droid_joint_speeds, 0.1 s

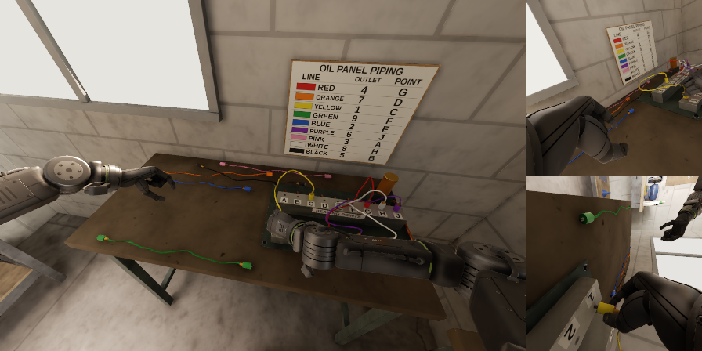R joints 54 44 -85 128 5 -58 8, 475 -53 70, 71 -19 -67, 27 96 2, 4, tips 12 28 104, 13 52 105, 5 38 53, -9 36 47, -19 36 42. L joints 97 79 -107 105 130 -35 -22, 504 273 177, -1 -47 -88, -86 46 -23, 17, tips 13 -19 105, 13 -60 105, 5 -36 62, -8 -34 55, -18 -33 50. Torso joints 745. Base. Head 0 42. Camera 137 1 572, 74 0 -67, 0 -100 0

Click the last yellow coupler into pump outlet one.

[0.28, 0.07, 0.07, -0.16, 1.07, 0.27, -0.16, 1.00, 0.000, 0.000, 0.000, 0.000, 0.000, 0.000, 0.000, 0.000, 0.000, 0.000, 0.000, 0.000, 0.000, 0.000, 0.000, 0.00, 0.00, 0.00, 0.00, 0.00, 0.00, 0.00, 0.79, 0.000, 0.000, 0.000, 0.000, 0.000, 0.000, 0.000, 0.000, 0.000, 0.000, 0.000, 0.000, 0.000, 0.000, 0.000, -0.001, 0.000, 0.000, 0.00, 0.00, 0.00]
